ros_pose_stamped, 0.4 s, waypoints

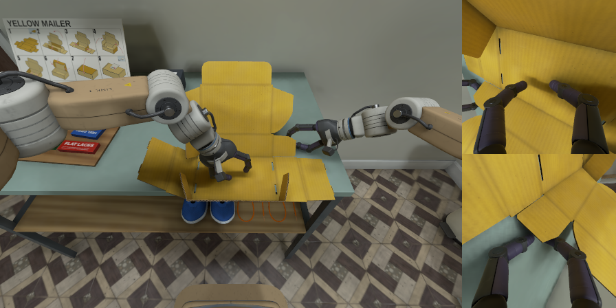R 566 -200 26, 32 72 -62, 26 56 79, 15, tips 0 -16 146, 0 15 147. L 438 -17 28, 10 -42 -90, -20 88 -43, 37, tips 0 26 145, 0 -28 147. Base. Head 0 50. Camera 102 -2 517, 64 0 -77, 0 -100 0
right_pose: {position: {x: 0.5658, y: -0.1996, z: 0.0265}, orientation: {x: 0.190, y: 0.879, z: 0.428, w: 0.091}}
right_gripper: {position: 0.0145}
right_thumb: {thumb_x: 0.0000, thumb_y: -0.0158, thumb_z: 0.1461}
right_index: {index_x: 0.0000, index_y: 0.0153, index_z: 0.1466}
left_pose: {position: {x: 0.4380, y: -0.0171, z: 0.0278}, orientation: {x: -0.111, y: 0.969, z: -0.218, w: 0.026}}
left_gripper: {position: 0.0370}
left_thumb: {thumb_x: 0.0000, thumb_y: 0.0258, thumb_z: 0.1448}
left_index: {index_x: 0.0000, index_y: -0.0279, index_z: 0.1468}
base: {forward: 0.0000, left: 0.0000, turn_left: 0.000}
head: {pan: -0.002, tilt: 0.873}

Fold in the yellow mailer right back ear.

right_pose: {position: {x: 0.5531, y: -0.1967, z: 0.0277}, orientation: {x: 0.185, y: 0.880, z: 0.429, w: 0.088}}
right_gripper: {position: 0.0150}
right_thumb: {thumb_x: 0.0000, thumb_y: -0.0157, thumb_z: 0.1454}
right_index: {index_x: 0.0000, index_y: 0.0153, index_z: 0.1465}
left_pose: {position: {x: 0.4361, y: -0.0141, z: 0.0178}, orientation: {x: -0.112, y: 0.970, z: -0.217, w: 0.024}}
left_gripper: {position: 0.0629}
left_thumb: {thumb_x: 0.0000, thumb_y: 0.0517, thumb_z: 0.1478}
base: {forward: 0.0001, left: 0.0000, turn_left: 0.000}
